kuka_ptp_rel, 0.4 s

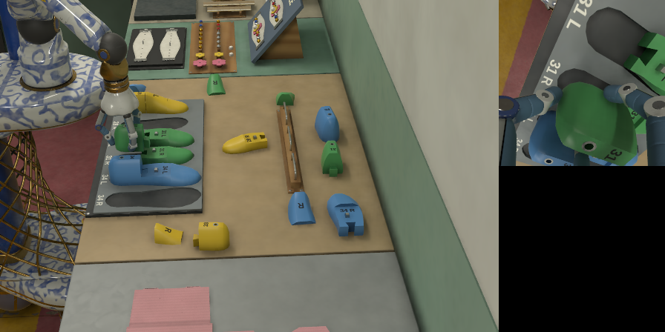R joints 95 36 53 113 -37 49 -22, 315 -335 71, 2 0 -100, 100 0 2, 52, tips 0 -32 146, 31 18 146, -30 17 146. Torso joints 487. Base. Camera 597 -1958 1078, 1 83 -56, 100 -3 -2

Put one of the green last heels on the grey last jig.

PTP_REL {A1 0.88, A2 0.05, A3 -0.17, A4 0.37, A5 0.08, A6 -0.58, A7 -0.65}
GRIP(37.4)
